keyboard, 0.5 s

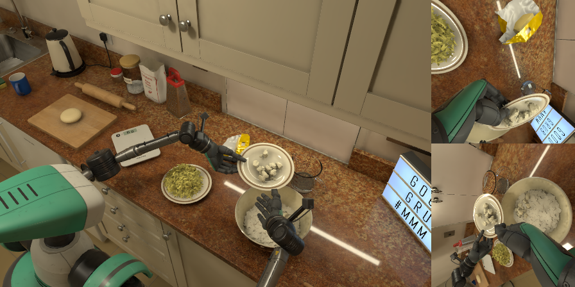R 83 856 653, -63 -2 78, 45 81 39, 15, tips 50 82 85, 22 113 121, 4 111 125, -13 114 119, -34 117 92. L 58 915 840, 95 12 -29, 7 -98 -18, 0, tips 15 -38 124, 21 -52 126, 4 -53 125, -12 -49 121, -28 -49 109. Camera 1082, -3 70 71, 100 4 0

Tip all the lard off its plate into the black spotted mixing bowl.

R> d2 r1 w1 i1 q11 l26 thumb 1 0 -1 L> d47 r6 s9 i15 e6 l7
